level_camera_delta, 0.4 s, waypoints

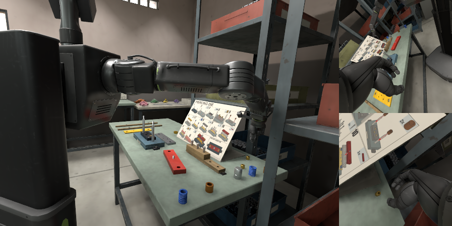R 418 256 764, -1 100 -1, 49 1 87, 28, tips 12 19 104, 20 60 105, 5 60 105, -8 33 56, -18 33 50. L -461 142 990, 2 100 2, -93 1 37, 28, tips 13 -19 104, 21 -59 106, 5 -60 106, -8 -34 56, -18 -33 50. Base. Camera 372, 1 18 98, 100 -4 0

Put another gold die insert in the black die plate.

R501597522501501499499t500500500i500500500m500500500l501500500 L500500500500500500501t500500500i500500500m500500500r500499499l501500499 B500500500
